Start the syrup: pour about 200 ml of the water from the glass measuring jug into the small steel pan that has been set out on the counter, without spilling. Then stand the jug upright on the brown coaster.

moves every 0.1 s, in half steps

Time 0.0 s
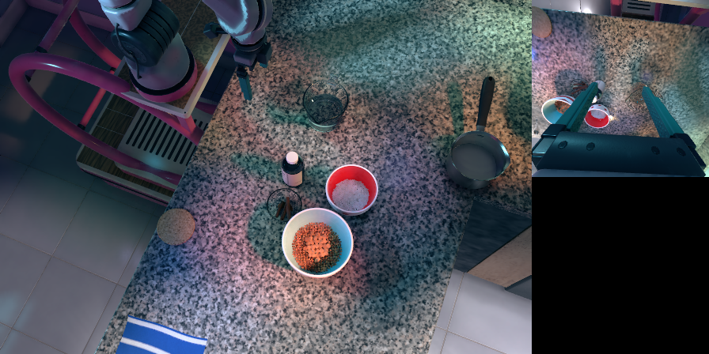C569 R475762407500600500539500592080e400654449

R499498502
R505498505499504498500
R511500511497510495500
R521500520496516493500
R534504526494522490500
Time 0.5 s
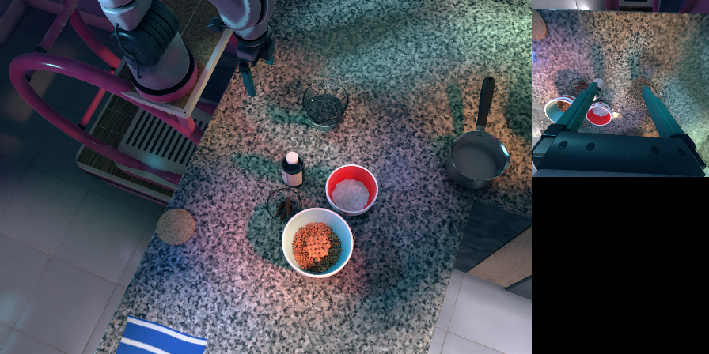C569 R479763410504600498547500588080e400654449

R543508533493528488500
R546512536492530485500
R549514539490532485500
R551518541489532487500
R551522541489532489500
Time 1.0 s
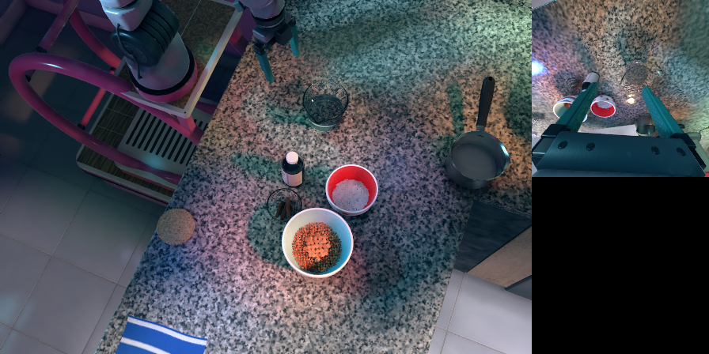C569 R492767419514598486570501571080e403654450

R551526539489532489500
R551530539487532488500
R551532541487532488500
R549532541486532490500
R547534538486532490500
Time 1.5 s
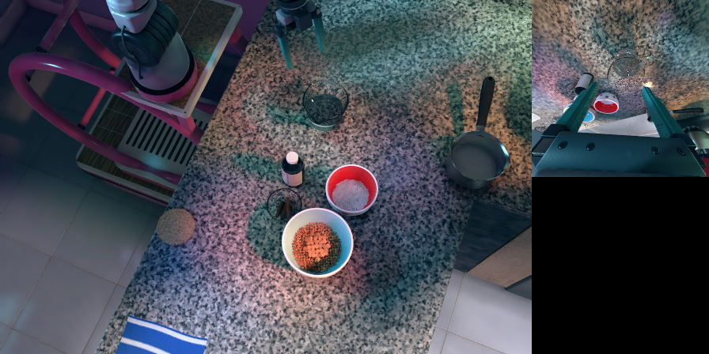C569 R506776430516594469588501548080e419654445

R546536536486534490500
R544538535484534491500
R541540532483532493500
R537542531485532496500
R534542528485532496500
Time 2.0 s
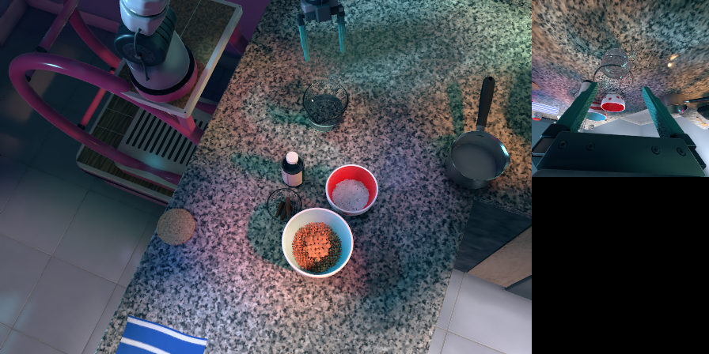C569 R518787439509587452598500519080e447661442

R530542525482532497500
R525540522482532497500
R522542519484532500500
R517540515484532500500
R512540510483532501500
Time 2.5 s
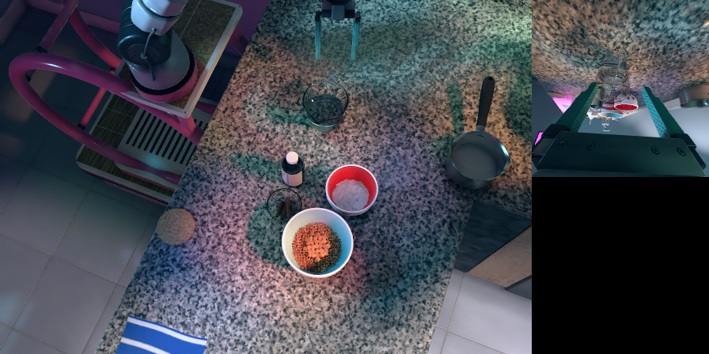C569 R524799444494578438599500489080e472674449

R505536504485530502500
R502530501487526503500
R498522499489520503500
R495518496491516502500
R495512496496512501500
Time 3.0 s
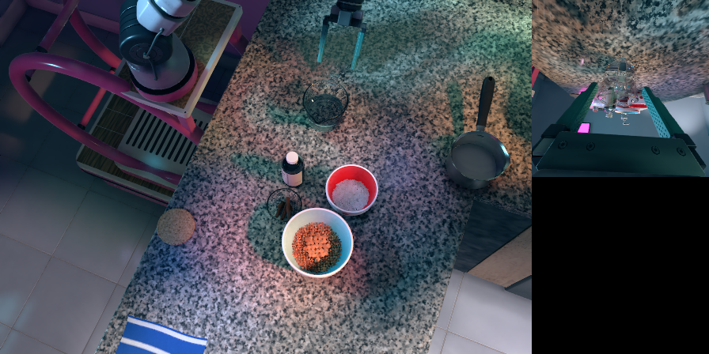C569 R524806443478571433595500469080e485685455

hold
hold
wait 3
R496496501
hold
hold
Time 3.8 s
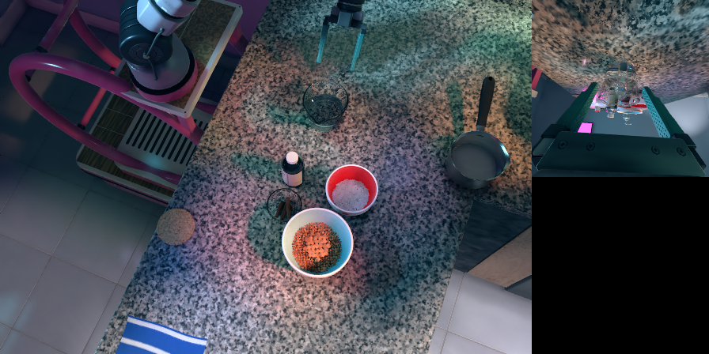C569 R524806443477571433595500468080e485686455

R498500499500500500462
R496514491
R495530482
R493546473
R490554468e528530483
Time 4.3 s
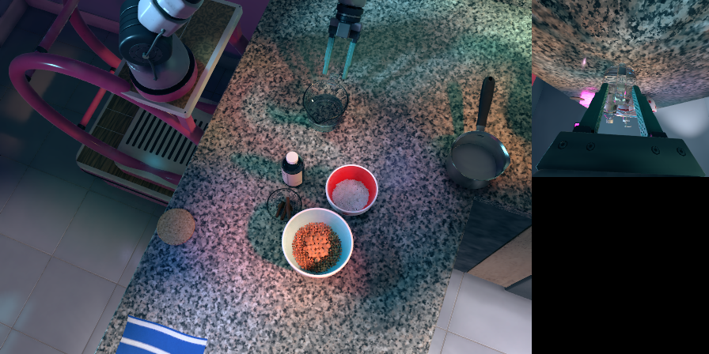C569 R523814439477571433595500468042e488689454

R488552468e526528480
R488542470e521524485
R489532472e514518487
R490524476e510512488
R491514481e505506491
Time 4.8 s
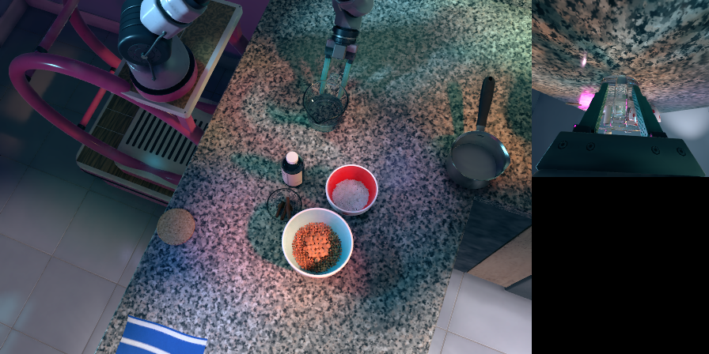C569 R521825431477571433595500468042e493695450

R494506486e502502492
R496500493
hold
hold
hold
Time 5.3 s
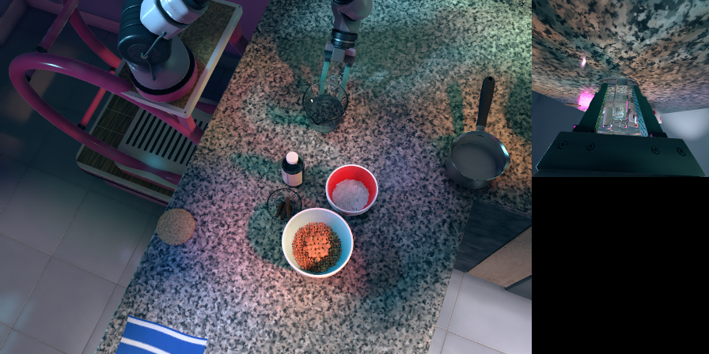C569 R520825430477571433595500468042e494695449

R498496499498500499460
R498496499498500499460
R498498499500500500460
R498498499500500500460
hold
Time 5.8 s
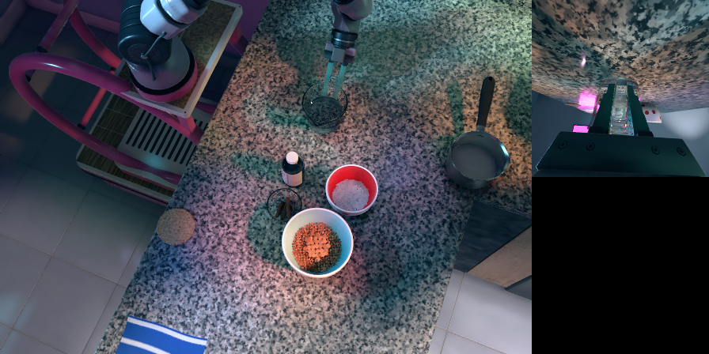C569 R520825430478571433595500468019e494695449

hold
hold
hold
R501482498
R505464497500498500500
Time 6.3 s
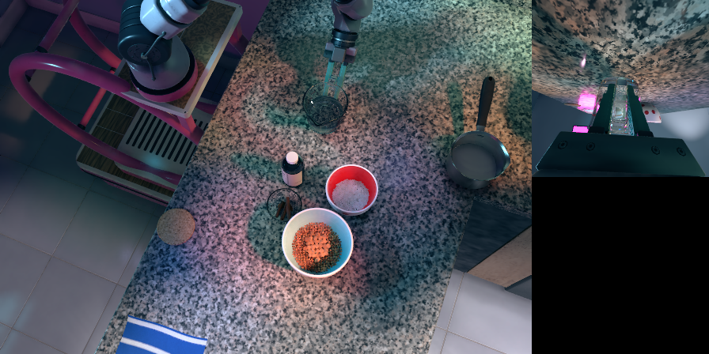C569 R521823429478572434595500468019e493694449

R516444496498494501500
R528430497496486501500
R541430495496476501500
R550436491496468501500
R555448488496464501500
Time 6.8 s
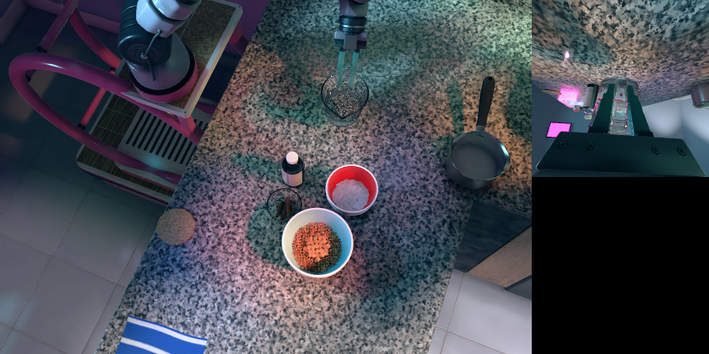C569 R531808427492572431599500488019e485685449

R555458488496464499500
R556466487496464499500e488488492
R554472484496464499500
R553476482498464499500
R553478482500464500500
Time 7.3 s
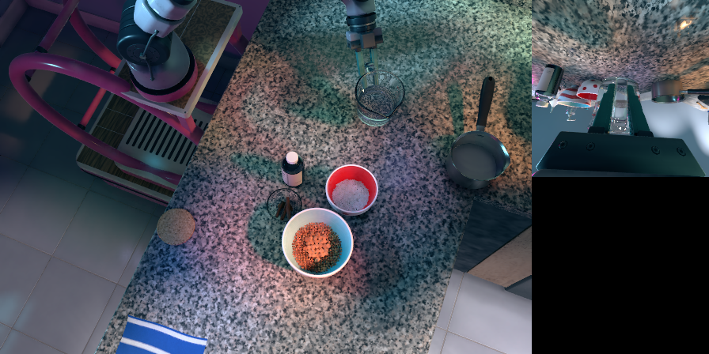C569 R547802423516572433597500523019e480680446

R553480482504466501500
R553482480508468502500
R552482477511468505500
R553482475513468506500
R553484475514470508500
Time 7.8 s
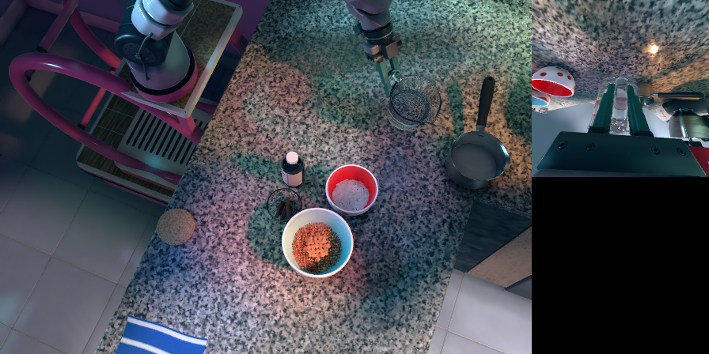C569 R561799417530582451585500553019e476678435

R553488475514474510500
R550492477514476510500
R547494480514478510500
R542496483512482510500
R537502486510486507500
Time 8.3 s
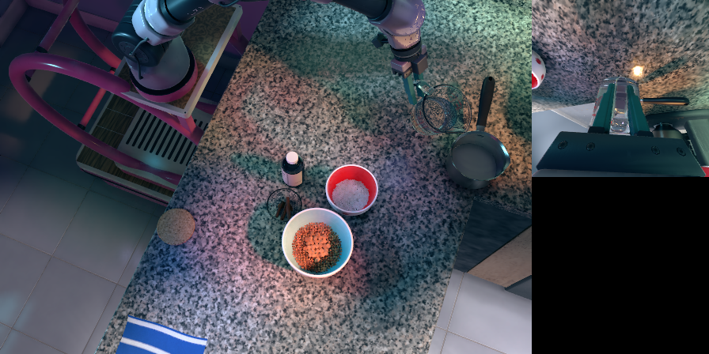C569 R574800412528591471572500569019e478683419

R530510488507492506500
R523514492505496504500
R513508497502498501500
hold
hold
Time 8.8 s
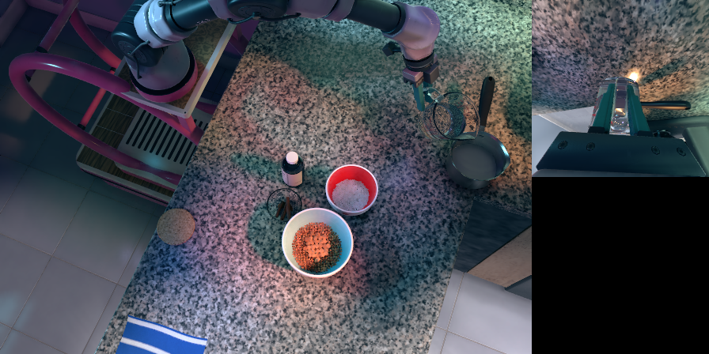C569 R579803410525594476570500571019e483690413

hold
hold
hold
hold
hold
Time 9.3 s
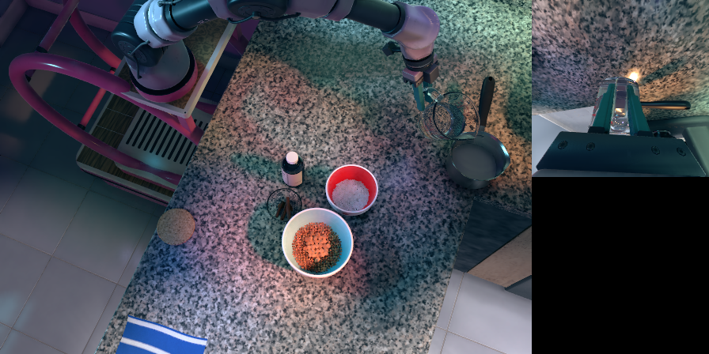C569 R579803410525594476570500571019e483690413

hold
hold
hold
R498490501505500505500
R498490501513500514500
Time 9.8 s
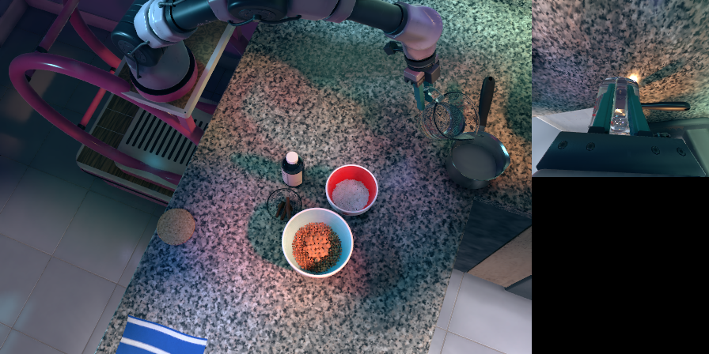C569 R578803410521596479570500571019e483690412

R498488499516502517500e510528463
R500484500517500515500
R501478498515500514500
R502478499515500514500
R504480501511500511500
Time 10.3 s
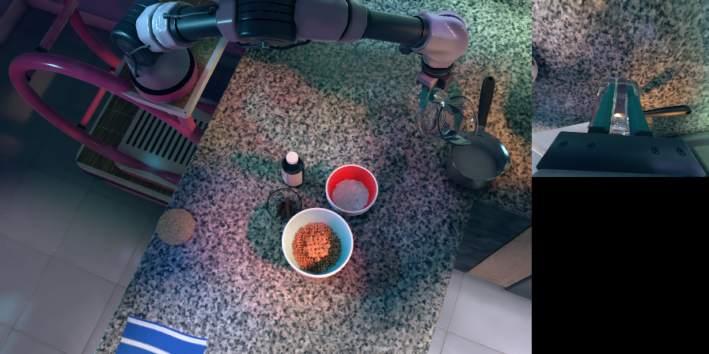C569 R579800410504600496570500571019e486699404

R502484499509500507500
R502484501507500504500
R501484498507500506500
R502486499505500505500
R502486499505500505500
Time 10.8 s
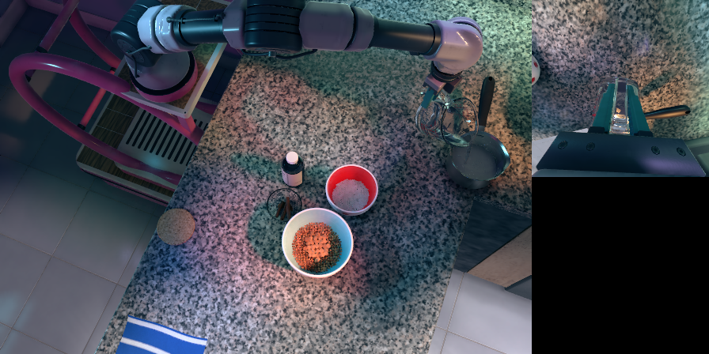C569 R579798409496600504570500571019e489704402

R502486499505500505500
R503486497505500505500
R503484497505500504500
R502486499505500504500
R501486498503500503500
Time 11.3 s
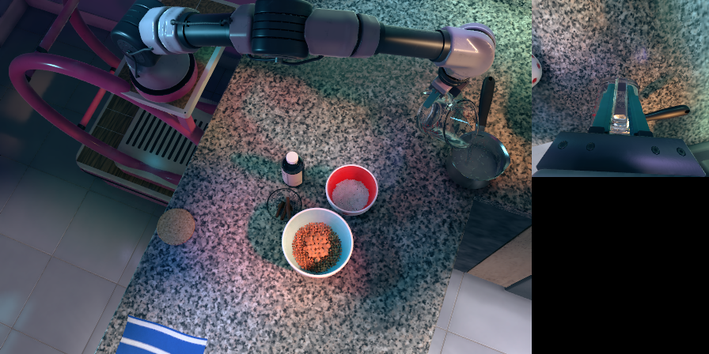C569 R580796408490599511570500571019e492708402

R502488499503500505500
R503488497503500505500
R502490499503500503500
R502488499503500503500
R502488499503500503500
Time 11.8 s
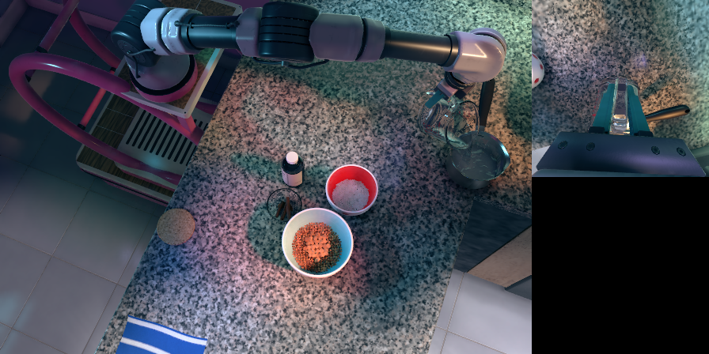C569 R581795408485598515570500571019e495713402

R502490499503500503500
R501488496501500502500
R501488498501500502500
R502490501502500501500
R502492501504500501500
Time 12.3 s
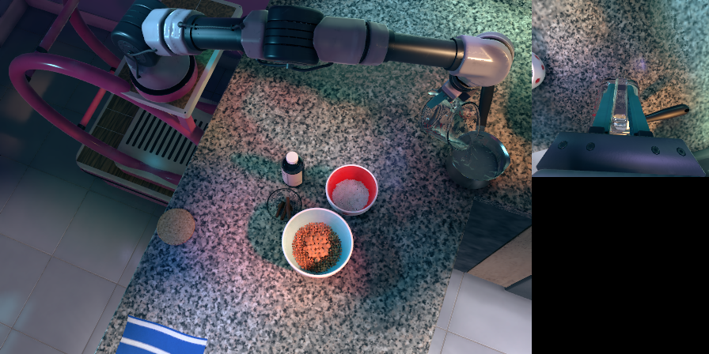C569 R582794407482597518570500571019e497716403

R501490498501500502500
R501490498501500502500
R502490501
R501492498502500501500
R500492500
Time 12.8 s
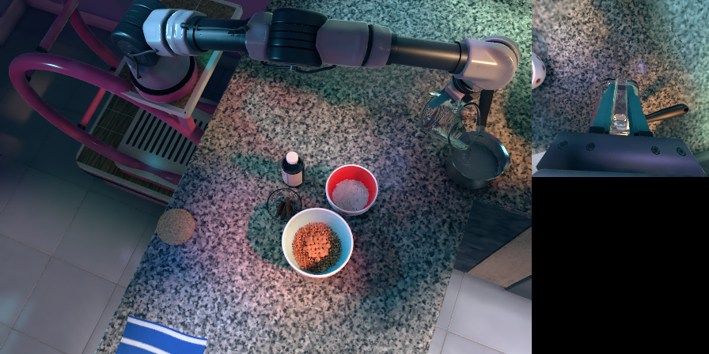C569 R582793406479595521570500571019e499719404

R500492500499500502500
hold
R500494500500500500500
R500492500
hold
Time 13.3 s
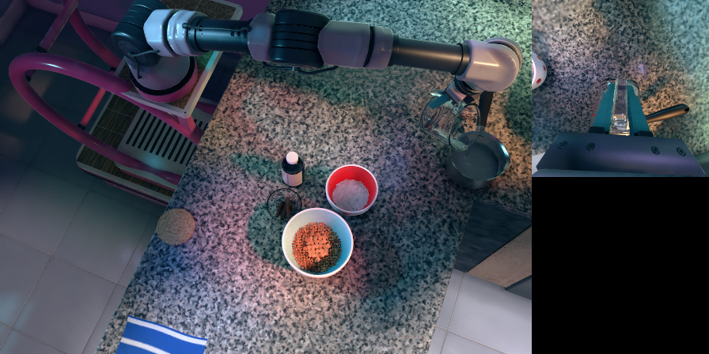C569 R582793406478595522570500571019e500721404

hold
R497498503495500496500
R494502507490500491500
R489506509485500486500
R487510511483500481500
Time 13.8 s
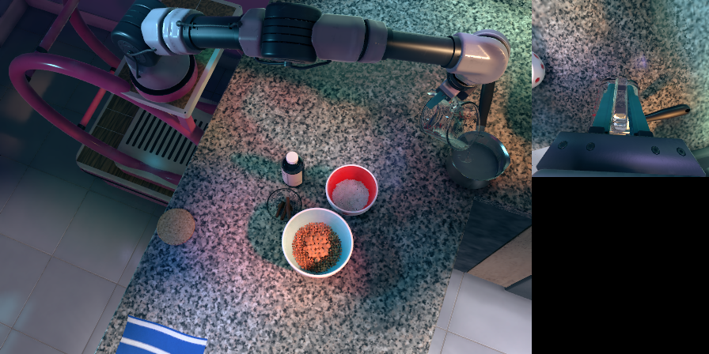C569 R581795407485598514570500571019e496714403

R488514513477500477500
R489516511476500475500e459440499
R489518511474500474500
R490518507474500474500
R493512509474500474500
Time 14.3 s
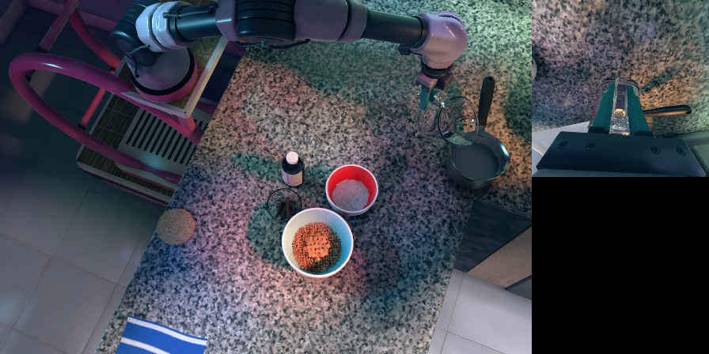C569 R579801410509599492570500571019e486698404

R496510505474500474500
R497504503477500477500
R499498502482500483500
hold
R499494502
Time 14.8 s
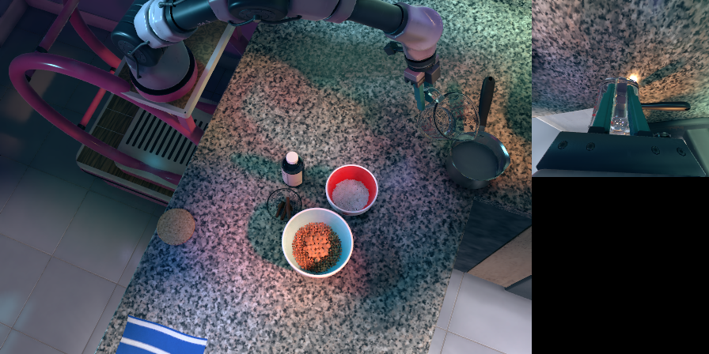C569 R579803410523595478570500571019e483691412

hold
R498494501497500497500
hold
hold
hold
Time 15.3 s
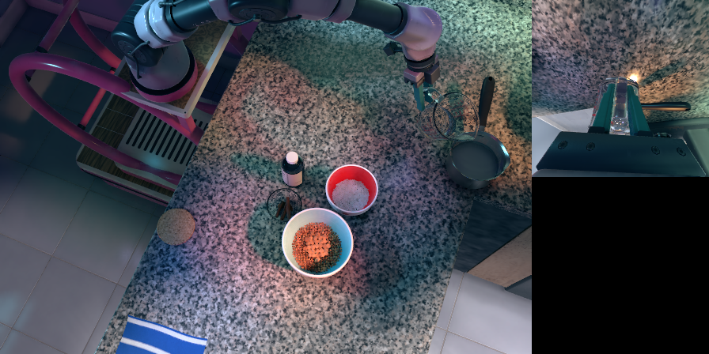C569 R578804410523595478570500571019e483690412

hold
hold
hold
hold
hold
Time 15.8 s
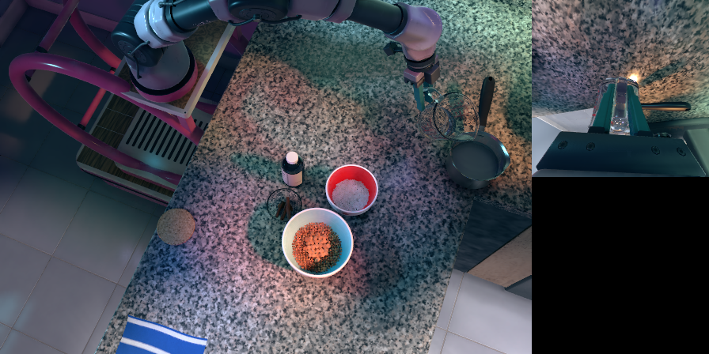C569 R578804410523595478570500571019e483690412

hold
hold
hold
hold
hold
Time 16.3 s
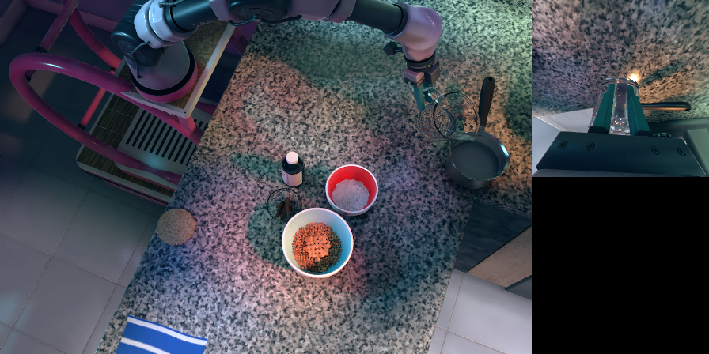C569 R578804410523595478570500571019e483690412

hold
hold
hold
hold
hold
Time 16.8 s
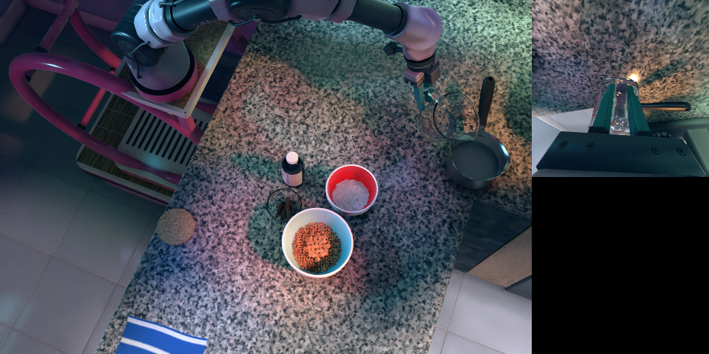C569 R578804410523595478570500571019e483690412

hold
hold
hold
hold
hold
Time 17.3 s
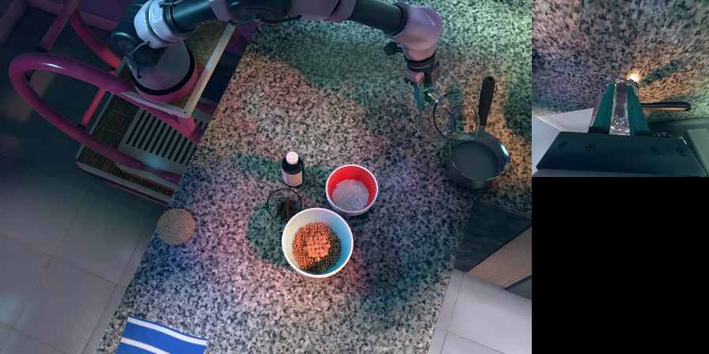C569 R578804410523595478570500571019e483690412

R487484496
R473474492497500497500
R458464488495502496500
R444460484493502494500
R429452480492504492500e435442511
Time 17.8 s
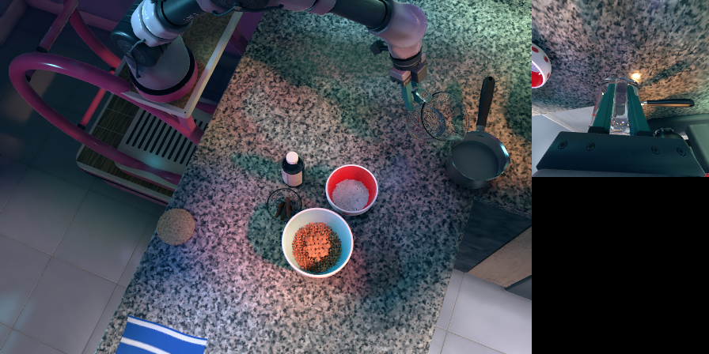C569 R568797406525593475571500570019e475683413

R415450478489510489500
R408452480485514487500
R402456479483516487500
R401460476481520486500
R396462477479524486500
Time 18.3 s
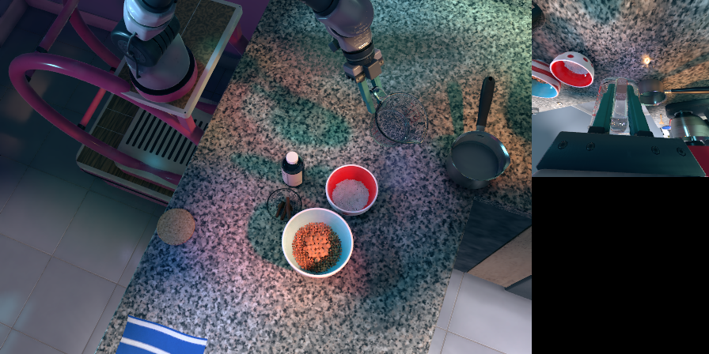C569 R543787400530586458581500559019e455666424

R398466478477526485500
R401472476479528488500
R403476477480530490500
R403476475481532493500
R406478474483532493500
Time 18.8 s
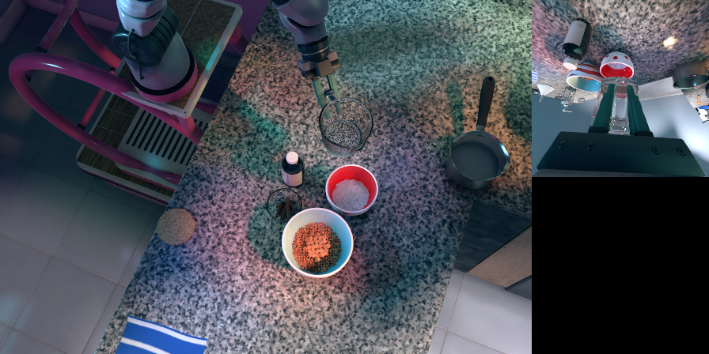C569 R517781392523574437594500534019e441659435

R409482470487534496500
R411482471490536497500
R411484469494536500500
R412486467496536501500
R416490466498536501500
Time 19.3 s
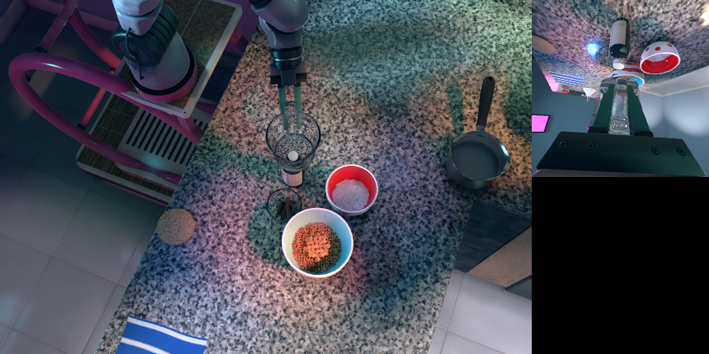C569 R493778383502571430600499502019e433657437

R416492466498538499500
R418496465498536499500
R420500465496536501500
R420502465496536501500
R423506464498536501500
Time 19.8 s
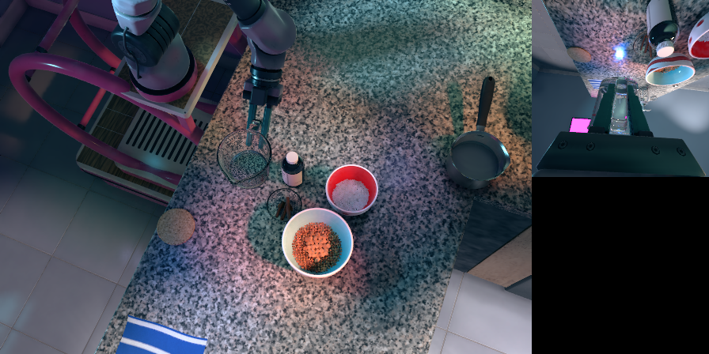C569 R471779373478571434595499468019e430656436

R421510463498536501500
R423516462498536501500
R423522462498536501500
R421528461498536501500e529514450
R420536461498536501500
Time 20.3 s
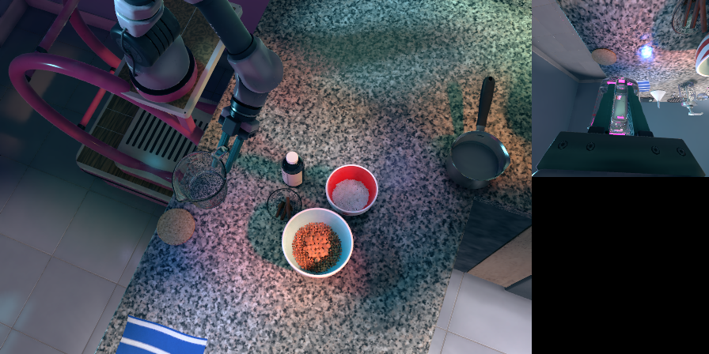C569 R450787362457572445578499437019e434658427

R422546459498534501500
R425554462497532503500
R433564467497528503500
R441572473498522501500
R453572481498516501500
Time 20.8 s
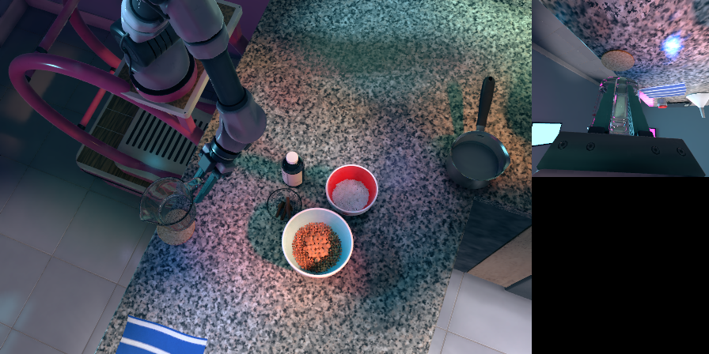C569 R432805352444572459559499419019e445667408

R466568488497510503500
R479560494
R488552499
R492542500
R496532501
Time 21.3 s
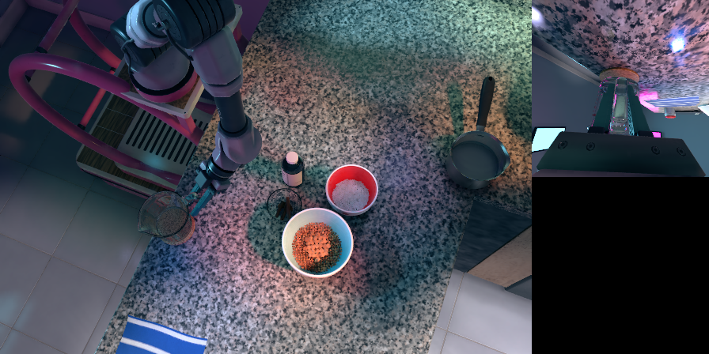C569 R428821350443572460557499418019e457679394

R499518504
R501510504
hold
R499500502500502500500
hold
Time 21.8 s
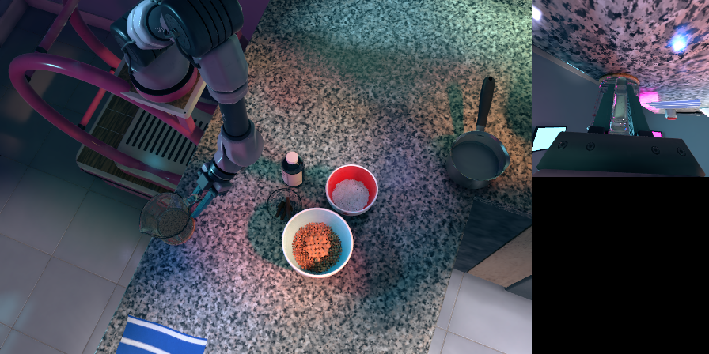C569 R428824350442571460556500417019e460683392

hold
R499494502498500499500
hold
hold
hold
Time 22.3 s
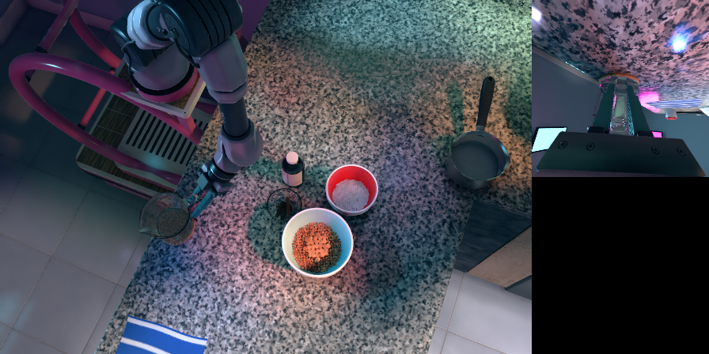C569 R428824350442571460556499417019e460683392

R499494504498500499500
hold
hold
hold
R499496502500500500536
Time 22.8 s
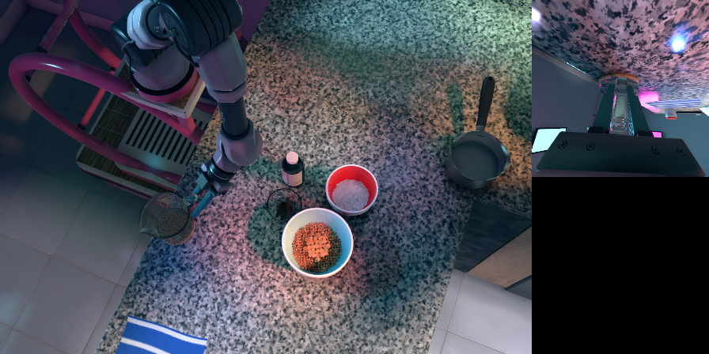C569 R428823350443571460556499417019e459682392

R499498502
R499498502499500502500
hold
hold
hold
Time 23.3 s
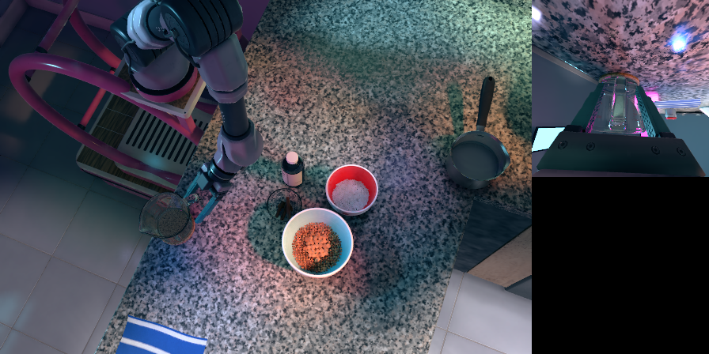C569 R428823350442571460556499417055e460683392

hold
hold
hold
R503496505
R509492511
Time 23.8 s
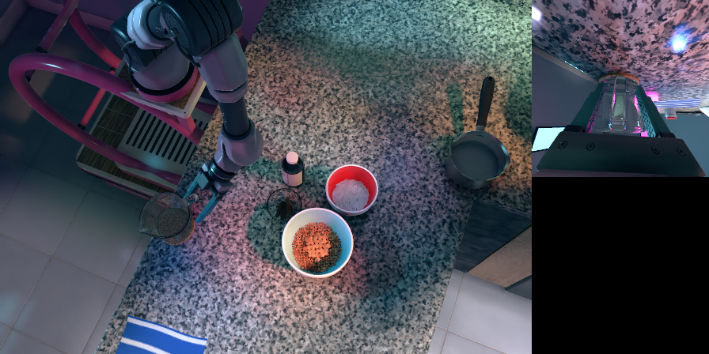C569 R428823350442571460556499417055e460683392

R518478516502500501500
R526460520
R527442522
R527428522
R522424519
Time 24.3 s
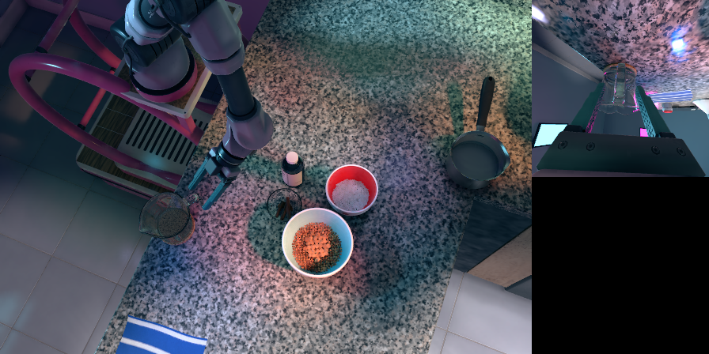C569 R435810355442571460556500417055e454673402

R517428515
R511438511
R508448508
R505464505
hold
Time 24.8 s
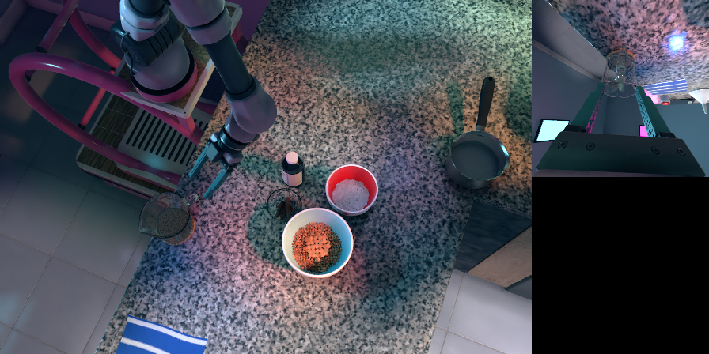C569 R438797357442571460556500417055e444665413

hold
hold
hold
hold
R501498504
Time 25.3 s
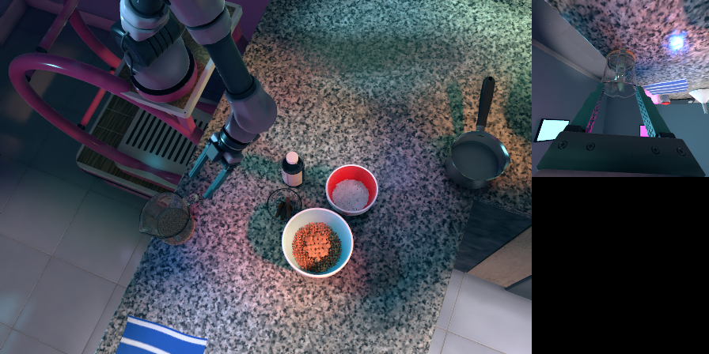C569 R438797357442571460556500417055e444665413

hold
hold
hold
hold
hold
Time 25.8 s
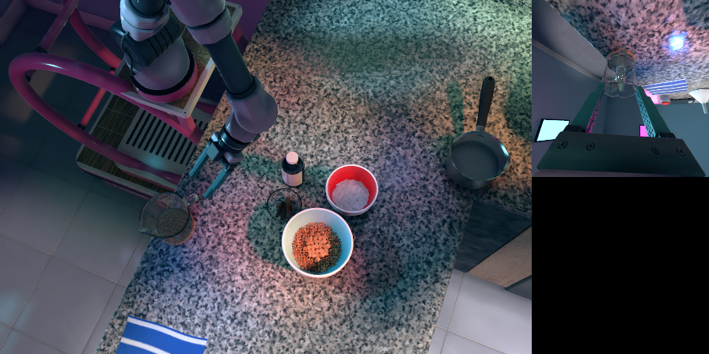C569 R438797357442571460556500417055e444665413

hold
hold
hold
hold
hold
